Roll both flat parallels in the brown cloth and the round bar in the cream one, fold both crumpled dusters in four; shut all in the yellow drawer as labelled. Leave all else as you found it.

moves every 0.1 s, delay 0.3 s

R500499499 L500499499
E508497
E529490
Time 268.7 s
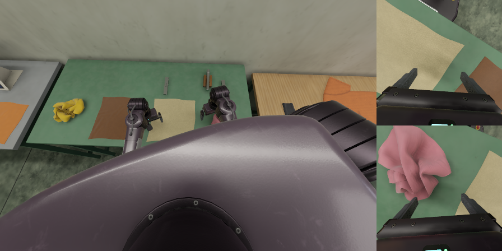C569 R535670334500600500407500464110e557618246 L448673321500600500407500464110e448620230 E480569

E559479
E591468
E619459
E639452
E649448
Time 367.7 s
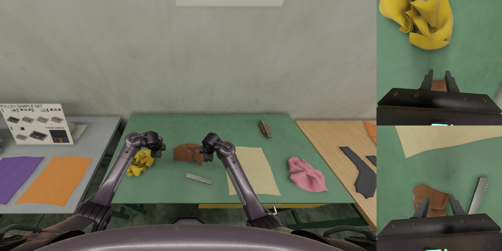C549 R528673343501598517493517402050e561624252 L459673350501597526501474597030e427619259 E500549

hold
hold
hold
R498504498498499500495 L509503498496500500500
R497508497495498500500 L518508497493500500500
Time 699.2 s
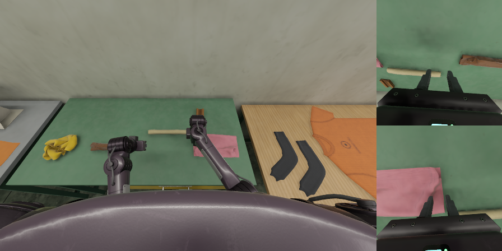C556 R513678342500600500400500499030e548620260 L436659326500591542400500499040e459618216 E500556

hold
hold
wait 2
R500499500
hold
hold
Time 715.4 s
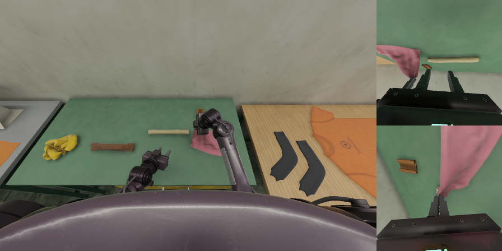C556 R513652354473588539507542410002e550622249 L474656319526560576405502531043e456603189 E500556

R500489498505497504500 L508499498503502499500
R501479496508496506500 L516498495507503498500
R501474493510496508500e487500487 L518498492508504497500
R501472493512495508500e492500490 L518497492508504497503
R502473494512495509500e496500493 L518498493508504497500
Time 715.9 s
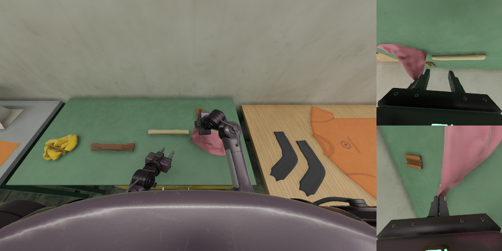C556 R513647352466583545507550413002e548622246 L478656317530554579406502535046e455602187 E500556

R502473495511495509500e502500495 L517498494508504497500
R501472495512494509500e510501495 L517498495507504498500
R501471494513494510500e515502493 L517498494507503498504
R502471492513494510500e513502491 L516498493508503497500
R502472491512494510500e512501491 L515497493507504497500
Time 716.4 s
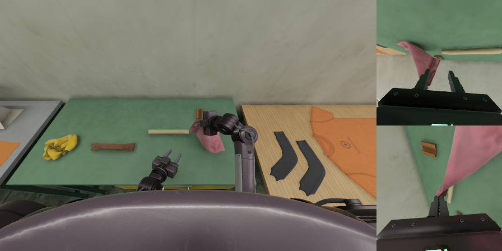C556 R514633350451566556505567426002e549623242 L487655315538541583409501541048e454601186 E500556

R500482494508496506500e509500495 L508499495504502499500
R499494498 L502500498
hold
hold
hold
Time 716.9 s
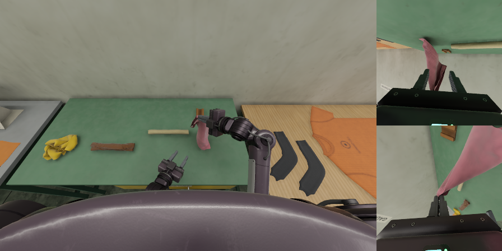C556 R515620347437547562501580440002e554623239 L494654313543531585411499545050e453601186 E500556

hold
hold
R499499498
R499499498
hold
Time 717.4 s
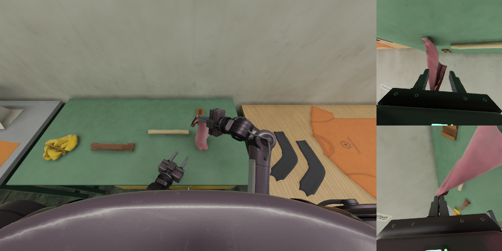C556 R515620347437547562501580440002e554623238 L494654313543531585411500545050e453601186 E500556

hold
hold
hold
hold
hold
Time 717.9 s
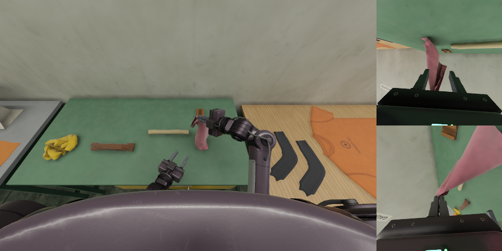C556 R515620347437547562501580440002e554623238 L494654313543531585411500545050e453601186 E500556

hold
hold
hold
hold
L493498512502507501497
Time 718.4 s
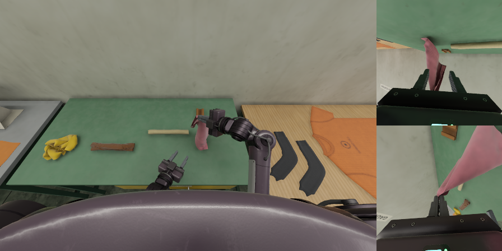C556 R515620347437547562501580440002e554623238 L494654313543531585411500545050e453601186 E500556

L488497525504513502494
L487497531505515502500
L490498530505514503493e471525539
L495497529505514503496e475522541
L499497527505514503500
L503499527505514503500
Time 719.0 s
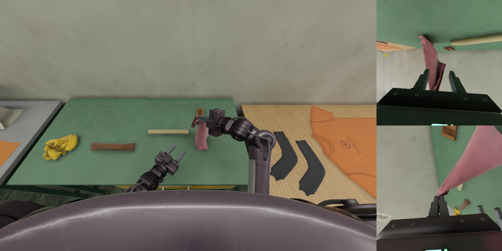C556 R515620347437547562501580440002e554623238 L489654325559527576422493563043e440612200 E500556

L507500528505514503500
L512500529504515502500
L515500529504514502500
L520500528505514503500
L522501525504513503500
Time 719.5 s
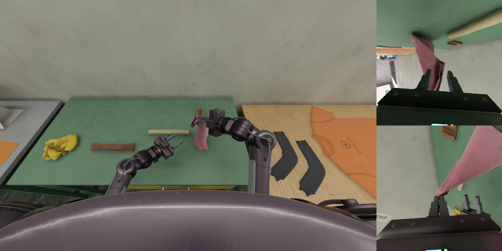C556 R515620347437547562501580440002e554623238 L491653340575525562440483578040e428620228 E500556

L514500514502508502500
hold
L501499497
hold
hold
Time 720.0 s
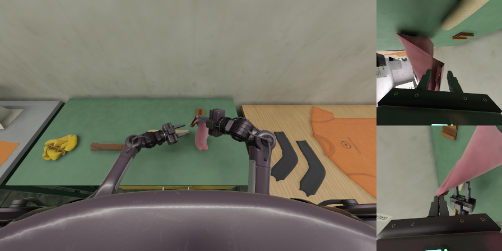C556 R515620346437547562501580440002e554623237 L499654352585524547459477588040e426620247 E500556

hold
hold
hold
hold
hold
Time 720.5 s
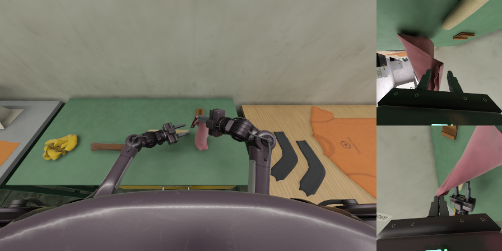C556 R515620347437547562501580440002e554623237 L499654352585524547458477588040e427620247 E500556

hold
hold
hold
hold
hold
